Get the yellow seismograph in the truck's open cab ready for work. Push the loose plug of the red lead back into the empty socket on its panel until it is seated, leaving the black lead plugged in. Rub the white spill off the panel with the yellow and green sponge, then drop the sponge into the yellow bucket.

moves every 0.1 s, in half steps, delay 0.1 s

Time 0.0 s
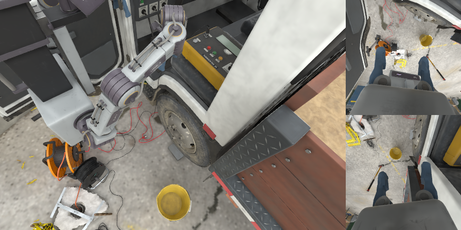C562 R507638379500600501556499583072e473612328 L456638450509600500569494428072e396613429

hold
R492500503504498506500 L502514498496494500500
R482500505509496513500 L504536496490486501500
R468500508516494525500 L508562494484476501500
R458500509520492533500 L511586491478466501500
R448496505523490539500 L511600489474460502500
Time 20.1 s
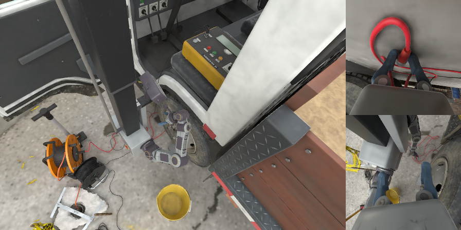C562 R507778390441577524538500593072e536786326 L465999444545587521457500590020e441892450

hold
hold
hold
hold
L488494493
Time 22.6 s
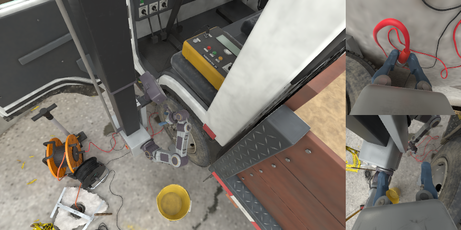C562 R507779390441577524538500593072e536786325 L455960443529595509436512576018e446870486

L543410541464468506500
L536420538468472506500
L528434532474476506500
L517456521482484505500
L509476511
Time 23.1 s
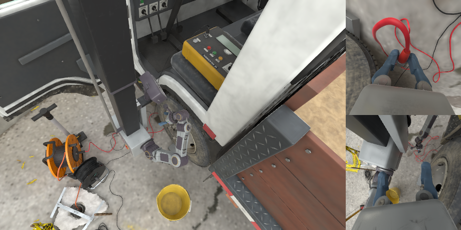C562 R507779390441577524538500593072e536786325 L462945450525597494422523559018e436852499

hold
hold
hold
hold
R500498500 L500498500
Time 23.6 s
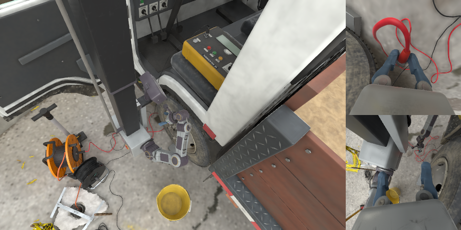C562 R507778390441577524538500593072e536786326 L463943451524597492421524556018e434849500

R500492500e500492500 L500492500e492496501
R500484500e500484500 L500484500e492488501
R500474500e500472500 L500474500e494476500
R500464500e500462500 L500464500e498464500
R500454500e500452500 L502454500e500452500
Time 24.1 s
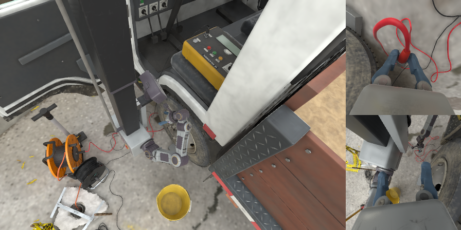C562 R507776390441577524538500593072e536784326 L463940451524597492421524556018e434847500

R500444500e500444500 L502444500e500444500
R500434500e500438504 L500434500e498436502
R500428500e500436506 L500428500e498432502
R500428500e500436506 L500428500e498432502
R500434500e500438504 L500434500e498434502
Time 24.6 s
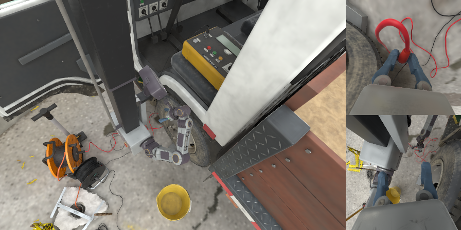C562 R507764390441577524538500593072e536773326 L463928451524597492421524556018e433837500

R500438500e500440500 L500438500e500438500
R500440500e500440500 L500440500e500438500
R500440500e500440500 L500438500e500438500
R500438500e500440500 L500438500e500438500
R500440500e500440500 L500440500e500440500
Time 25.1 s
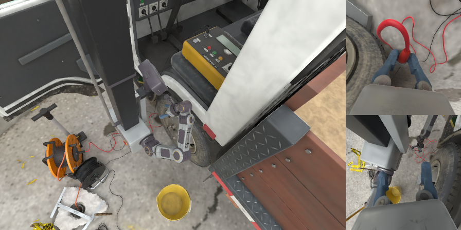C562 R507752390441577524538500593072e536762327 L463916451524597492421524556018e433825500

R500440500e500440500 L500438500e498440500
R500442500e500440500 L500440500e500440500
R500442500e500440498 L500442500e500440500
R500440500e500440500 L500440500e500440500
R500440500e500440500 L500442500e500440500
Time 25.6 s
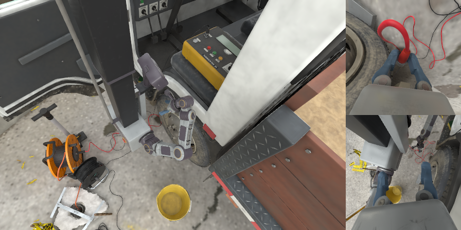C562 R507741390441577524538500593072e536750327 L463905451524597492421524556018e433813500

R500438500e500440500 L500438500e498438500
R500442500e500440500 L500440500e500440500
R500440500e500440500 L500440500e500440500
R500440500e500440500 L500438500e500438500
R500440500e500440500 L500440500e500440500
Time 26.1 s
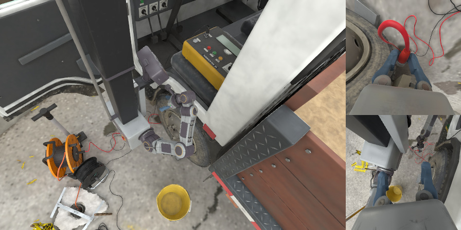C562 R507729390441577524538500593072e536739327 L463893451524597492421524556018e433802500

R500442500e500440500 L500440500e500440500
R500442500e500440500 L500442500e500442500
R500440500e500440500 L500440500e498440500
R500440500e500440500 L500440500e500440500
R500440500e500440500 L500440500e500440500
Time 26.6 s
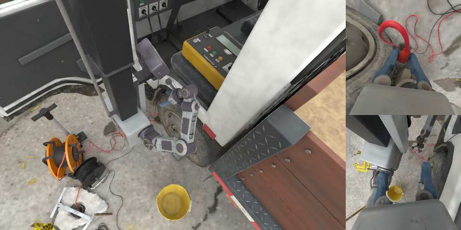C562 R507718390441577524538500593072e536727326 L463882451524597492421524556018e433790500

R500440500e500440500 L500440500e500440500
R500440500e500440500 L500440500e500440500
R500440500e500440500 L500440500e500440500
R500442500e500440498 L500442500e500440500
R500446500e500440496 L500446500e500444498
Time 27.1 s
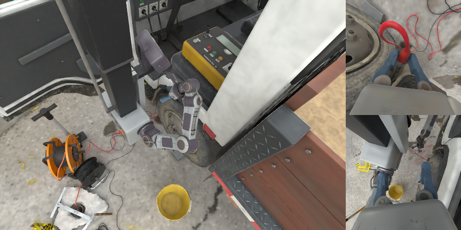C562 R507706390441577524538500593072e536716327 L463871451524597492421524556018e433779500

R500454500e499444492 L500454500e502448498
R500464500e500456494 L500462500e500460498
R500474500e500470496 L500474500e500472498
L500484500e500484500
hold
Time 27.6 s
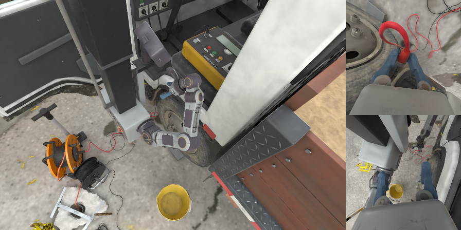C562 R507699390441577524538500593072e536706325 L463863451523597492421524556018e434770500

hold
hold
hold
hold
L505476510492494501500
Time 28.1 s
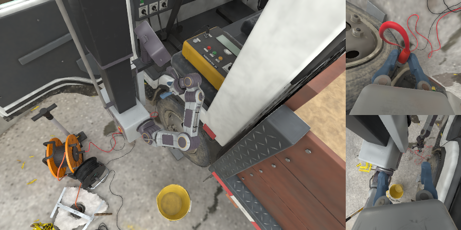C562 R507698390441577524538500593072e536705326 L463862451524597492421524556018e434769500

L509450521482486503500
L516422537474478506500
L519402547466472508500
L521388551465468510500
L521376553463464510500
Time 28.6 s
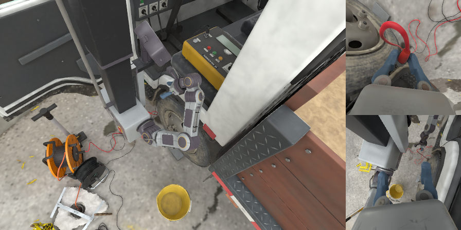C562 R507698390441577524538500593072e536705325 L465851456523596482414529543018e428760503

L519368551461464511500
L519362551461462511500
L515358547463462510500
L513354543465462510500
L510354537466462508500
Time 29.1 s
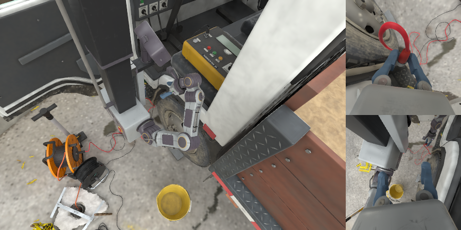C562 R507698390441577524538500593072e536705326 L469826466524590464406530514018e411745502

L510354531468462508500
L510356525472462506500
L509356519474464506500
L509358513478464503500
L509358509480464503500
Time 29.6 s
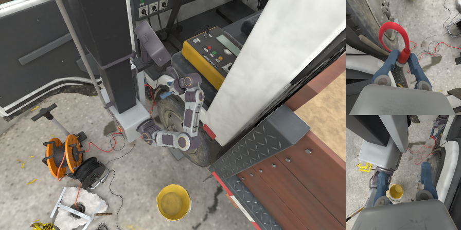C562 R507698390441577524538500593072e536705326 L471798471530584454405526484018e398743497

L510356505480464501500
L512356501482464499500
L514354499482462499500
L516352497482462497500
L516352495482462497500
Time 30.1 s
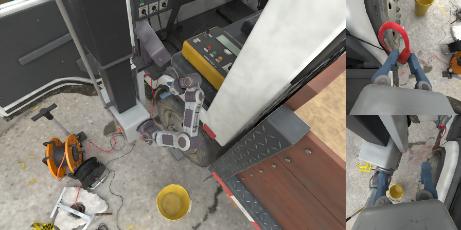C562 R507698390441577524538500593072e536705326 L473771472541579454412522459018e395741495

L518352495482462495500
L520352497482462493500e512460497
L522354499483462491500
L526356498483462489500
L530358500483462489500
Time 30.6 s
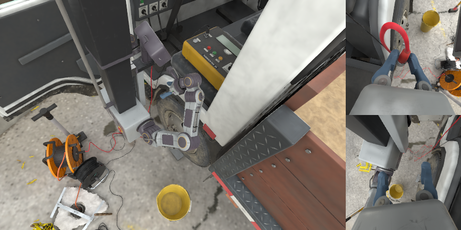C562 R507698390441577524538500593072e536705326 L476743472555572458426519436018e396733494

L534364502483462489500
L538370504483464489500
L540380503485466487500
L542388503485468487500
L546398503487468489500
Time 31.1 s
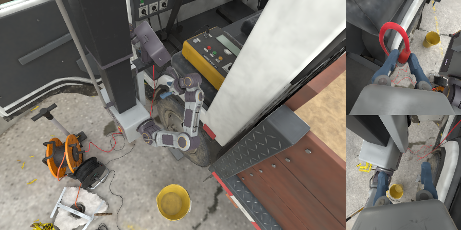C562 R507698390441577524538500593072e536705326 L483718472568564465444515418018e401721492

L550404503487470489500
L556410504489470491500
L562414504489470491500
L568416504491468491500
L576418501491468491500
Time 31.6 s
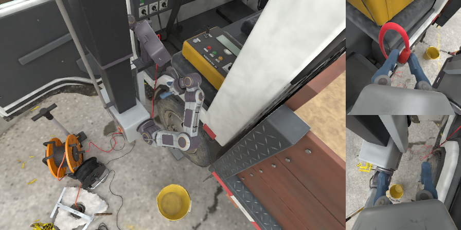C562 R507698390441577524538500593072e536705326 L493700473578558475462511408018e408710487

L590416498491464489500
L606414497489458487500
L620416496489454485500
L630420498489452483500
L636434501491452481500
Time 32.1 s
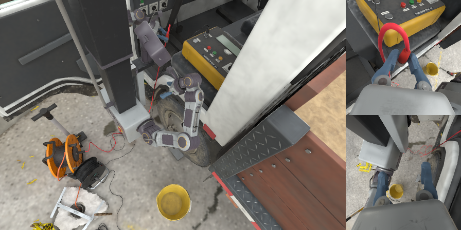C562 R507698390441577524538500593072e536705326 L512684473586551492487506401018e421697477

L637450505493454480500
L623468510495462482500
L603480511497470486500
L569490510
L538496506500490494500
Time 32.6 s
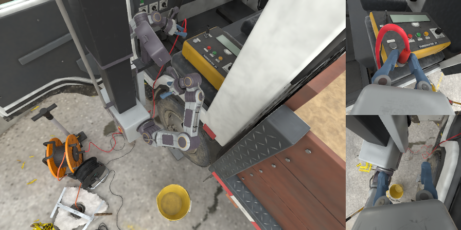C562 R507698390441577524538500593072e536705326 L535676474590542512513500401018e441691464

hold
hold
hold
L500500500
hold
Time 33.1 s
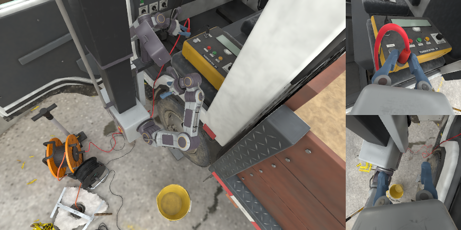C562 R507698390441577524538500593072e536705326 L538676474590541515516500401018e445691461

hold
hold
hold
L502500502
L517508511
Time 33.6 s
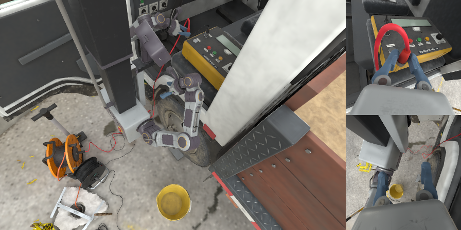C562 R507698390441577524538500593072e536705326 L538676474590541515516500401018e445691461

L534516524500500498500
L552524535498500498500
L563530542498500496500
L565538542498500496500
L561544540498500496500
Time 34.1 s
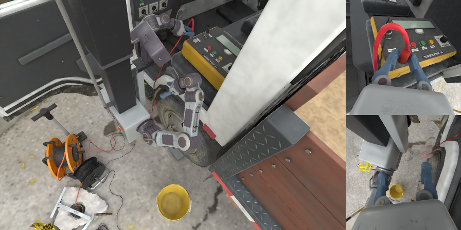C562 R507698390441577524538500593072e536705326 L546680480590540515516499401018e450693462

L546544531
L531540522
L517528513
hold
hold
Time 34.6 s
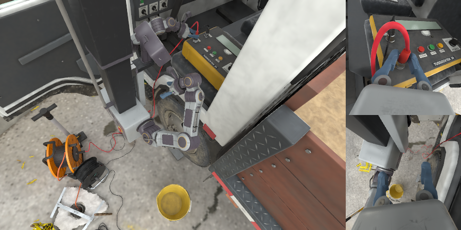C562 R507698390441577524538500593072e536705326 L553687484591539514516498401018e455697466

L500502500
hold
hold
L500500500
L498506498500500502500
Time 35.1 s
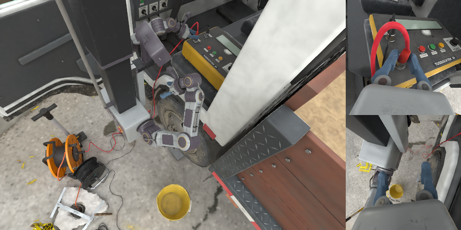C562 R507698390441577524538500593072e536705326 L553688484591539514516498401018e455698467

L498510498
L498514498
L498516498498500502500
L500516498
L500520500
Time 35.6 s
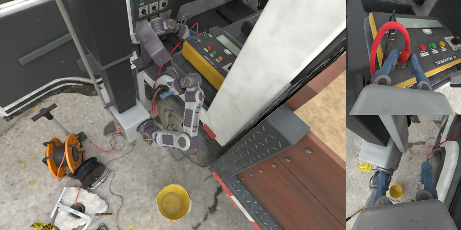C562 R507698390441577524538500593072e536705326 L553689484591539514516498401018e454698468

hold
L500520498
hold
L500522498
hold
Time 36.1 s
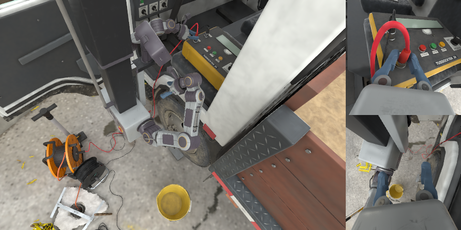C562 R508698390441577524538500593072e536705326 L553689484591538514516498401018e453698469

hold
hold
L498502498500500502500
L498502498498500504500
L498500498
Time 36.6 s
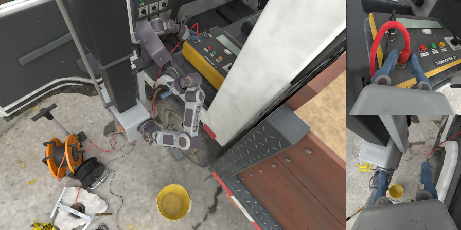C562 R508698390441577524538500593072e536705326 L553689484591538514516498401018e453698469

L498498498498500504500
hold
hold
hold
hold
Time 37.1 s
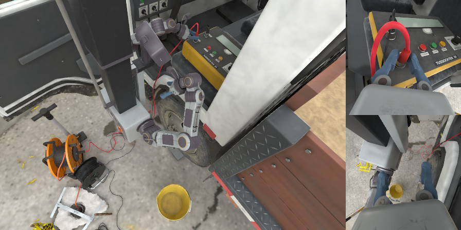C562 R507698390441577524538500593072e536705326 L553689484590540514516498401018e454698467

hold
L498496500
hold
hold
hold
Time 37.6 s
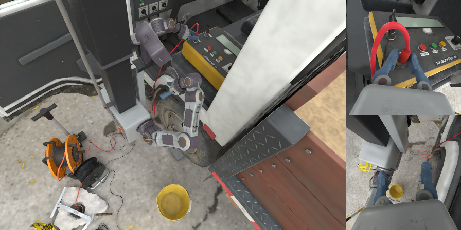C562 R507698390441577524538500593072e536705326 L553689484590540514517498401018e454698467

hold
L498498498500500500523
hold
hold
L496502498
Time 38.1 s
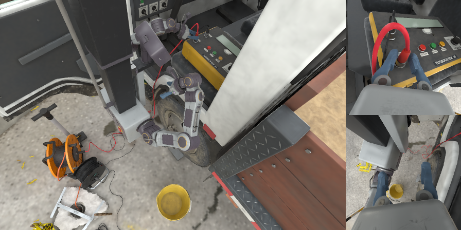C562 R507698390441577524538500593072e536705326 L553689484590540514517498401026e454698467

L482494497
L464486494
L445476491
L433472490
L423470487498500500500
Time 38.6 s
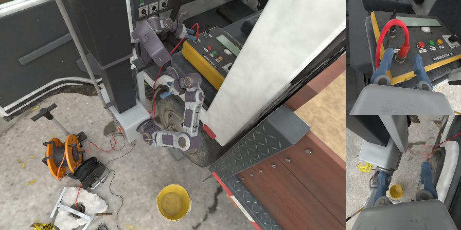C562 R507698390441577524538500593072e536705326 L548687483590540514517498401041e450696468

L415470483494502502500
L404476474486506505500
L394482465479512509500
L389496457469516512500
L391508453463520514500
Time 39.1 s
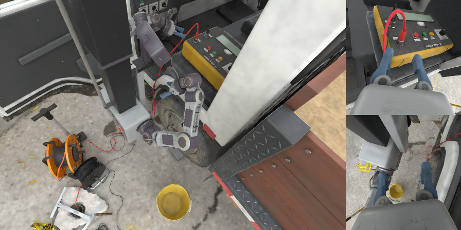C562 R507698390441577524538500593072e536705326 L530682479590543509514491401041e437694472

L397522453459522515500
L401530452457524515500
L403540456455524515500
L403548460455524515500
L402556466455522515500
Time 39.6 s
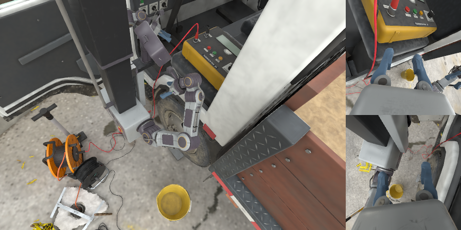C562 R507698390441577524538500593072e536705326 L511686470586549484502466406041e425698480

L398564472457520513500
L397570481459518511500
L397576487462514508500
L400580496466510508500
L404586504470506508500
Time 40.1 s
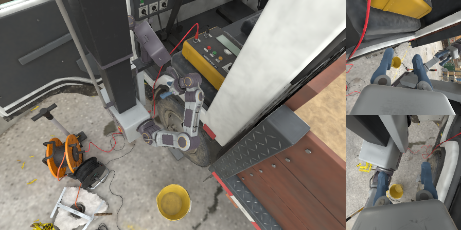C562 R507698390441577524538500593072e536705326 L492698466580547461495442419041e412714492

L409594512474504508500
L413604518476500508500
L421612521478496507500
L429618523480492507500
L443610520484492507500
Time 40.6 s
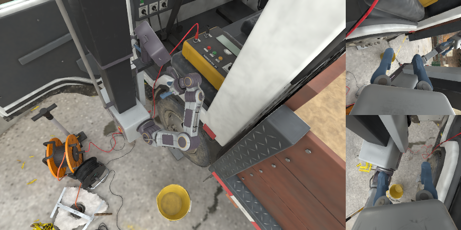C562 R507698390441577524538500593072e536705326 L475717469578542454497429429041e394736494

L455594517488492505500
L473564510492496505500
hold
hold
hold
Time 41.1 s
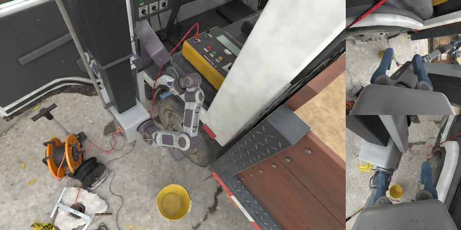C562 R507698390441577524538500593072e536705326 L468731471579541454501425434041e383751487

hold
hold
hold
R500504500 L500504500
R500514500e500512500 L500512500e498514498
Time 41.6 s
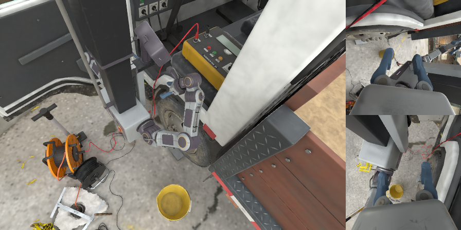C562 R507698390441577524538500593072e536705326 L468731471579542454502425434041e382751487

R500526500e500526500 L498524500e498526498
R500538500e500540502 L498538500e498540498
R500548500e500550502 L500550500e498550498
R500560500e500558498 L500560500e498560498
R500572500e500562494 L500572500e496568496
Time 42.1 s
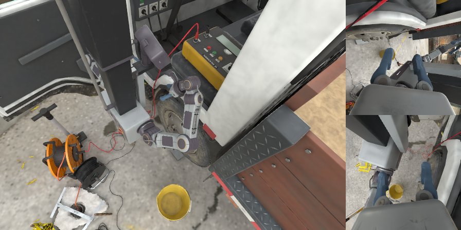C562 R507704390441577524538500593072e536710326 L468738471579542454502425434041e382756487

R500570500e500562494 L500570500e496566496
R500564500e500560496 L500564500e498564498
R500558500e500558500 L500560500e500560500
R500558500e500558500 L500558500e500560500
R500560500e500558498 L500560500e498560498
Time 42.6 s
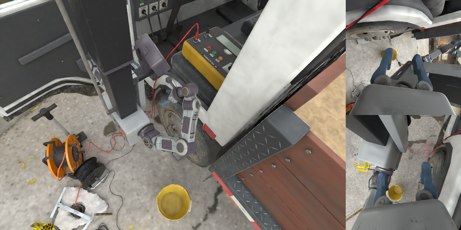C562 R507717390441577524538500593072e536722325 L468750471579541454502424434041e382768486

R500558500e500558500 L500558500e498558498
R500560500e500558498 L500560500e498560498
R500558500e500558500 L500558500e500558500
R500556500e500558500 L500556500e500558500
R500558500e500558500 L500558500e500560500
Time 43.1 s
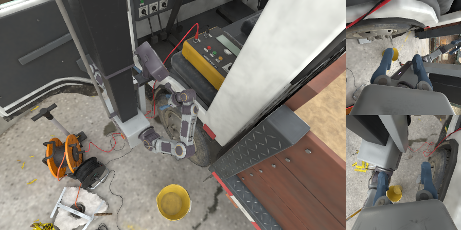C562 R507728390441577524538500593072e536733325 L468762471579541454502425434041e381779486

R500556500e500558502 L500556500e500558502
R500560500e500558500 L500558500e500560500
R500556500e500558502 L500556500e500558502
R500560500e500560500 L500560500e500560500
R500560500e500560500 L500560500e500560500
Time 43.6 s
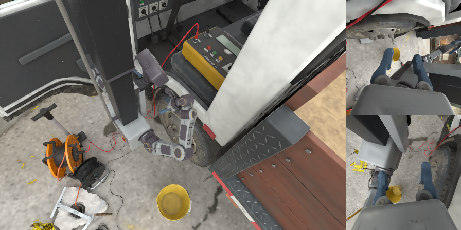C562 R507739390441577524538500593072e536744325 L467773471579541454502425434041e381790486

R500558500e500560500 L500558500e500560500
R500560500e500560500 L500560500e500562500
R500558500e500560500 L500558500e500560500
R500560500e500560500 L500560500e500562500
R500560500e500560500 L500560500e500562500
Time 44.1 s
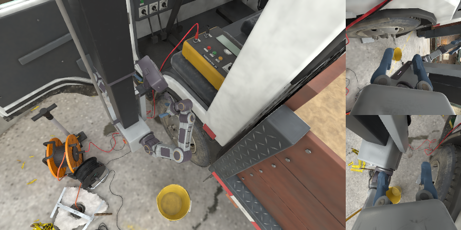C562 R507751390441577524538500593072e536755325 L467784471579541454502425434041e381802486

R500556500e500560502 L500556500e502560502
R500548500e503558508 L500548500e504556506
R500538500e503546508 L500536500e504542504
R500524500e502530506 L502524500e502528504
hold
